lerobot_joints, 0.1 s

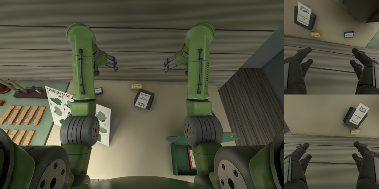R joints -1 -14 89 53 52 -138 -39, 562 -188 1164, 34 0 -94, -4 100 -2, 117, tips 19 -67 147, 18 67 147, -18 67 147, -18 -67 147. L joints 0 -14 89 53 53 -138 -31, 562 201 1164, 34 0 -94, -10 99 -4, 107, tips 18 61 147, 18 -61 147, -18 -61 147, -18 61 147. Torso joints 828. Base. Head 0 59. Camera 102 2 1661, 51 0 -86, 0 -100 0
{"right_j1.pos": -1.1, "right_j2.pos": -13.9, "right_j3.pos": 88.7, "right_j4.pos": 53.0, "right_j5.pos": 52.2, "right_j6.pos": -138.1, "right_j7.pos": -38.9, "right_grip.pos": 93, "right_thumb_x.pos": 18.7, "right_thumb_y.pos": -66.8, "right_thumb_z.pos": 146.8, "right_index_x.pos": 18.4, "right_index_y.pos": 66.6, "right_index_z.pos": 147.0, "right_middle_x.pos": -18.4, "right_middle_y.pos": 66.6, "right_middle_z.pos": 146.9, "right_ring_x.pos": -18.4, "right_ring_y.pos": -66.8, "right_ring_z.pos": 146.8, "left_j1.pos": 0.4, "left_j2.pos": -14.3, "left_j3.pos": 88.9, "left_j4.pos": 53.2, "left_j5.pos": 52.6, "left_j6.pos": -137.8, "left_j7.pos": -31.5, "left_grip.pos": 85, "left_thumb_x.pos": 18.4, "left_thumb_y.pos": 61.5, "left_thumb_z.pos": 146.9, "left_index_x.pos": 18.4, "left_index_y.pos": -61.2, "left_index_z.pos": 146.8, "left_middle_x.pos": -18.4, "left_middle_y.pos": -61.2, "left_middle_z.pos": 146.8, "left_ring_x.pos": -18.4, "left_ring_y.pos": 61.3, "left_ring_z.pos": 146.8, "t1.pos": 828.0, "forward.pos": 0.0, "left.pos": 0.0, "turn_left.pos": 0.0, "pan.pos": 0.0, "tilt.pos": 59.1}

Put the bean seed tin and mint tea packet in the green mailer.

{"right_j1.pos": -1.0, "right_j2.pos": -14.4, "right_j3.pos": 89.0, "right_j4.pos": 53.3, "right_j5.pos": 52.4, "right_j6.pos": -138.3, "right_j7.pos": -38.9, "right_grip.pos": 93, "right_thumb_x.pos": 18.6, "right_thumb_y.pos": -66.7, "right_thumb_z.pos": 146.9, "right_index_x.pos": 18.4, "right_index_y.pos": 66.7, "right_index_z.pos": 147.0, "right_middle_x.pos": -18.4, "right_middle_y.pos": 66.7, "right_middle_z.pos": 147.0, "right_ring_x.pos": -18.4, "right_ring_y.pos": -66.2, "right_ring_z.pos": 147.2, "left_j1.pos": 0.3, "left_j2.pos": -15.2, "left_j3.pos": 89.2, "left_j4.pos": 54.1, "left_j5.pos": 52.5, "left_j6.pos": -137.7, "left_j7.pos": -31.5, "left_grip.pos": 85, "left_thumb_x.pos": 18.4, "left_thumb_y.pos": 62.2, "left_thumb_z.pos": 146.8, "left_index_x.pos": 18.4, "left_index_y.pos": -61.5, "left_index_z.pos": 146.8, "left_middle_x.pos": -18.4, "left_middle_y.pos": -61.5, "left_middle_z.pos": 146.8, "left_ring_x.pos": -18.4, "left_ring_y.pos": 61.6, "left_ring_z.pos": 146.7, "t1.pos": 828.0, "forward.pos": 30.5, "left.pos": 21.6, "turn_left.pos": 0.1, "pan.pos": 0.0, "tilt.pos": 59.1}
